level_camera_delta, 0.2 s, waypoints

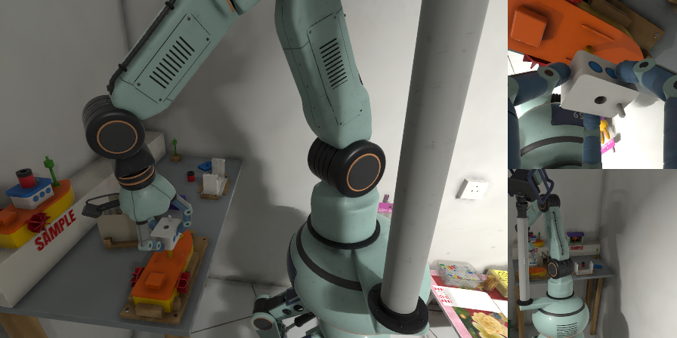R -164 371 410, 13 97 21, 10 -22 97, 47, tips 0 -31 146, 28 16 146, -28 15 146. Base. Camera 495, 2 46 89, 100 -5 0

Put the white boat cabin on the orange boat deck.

R500505500500500500485t500505499i490497497m510496497
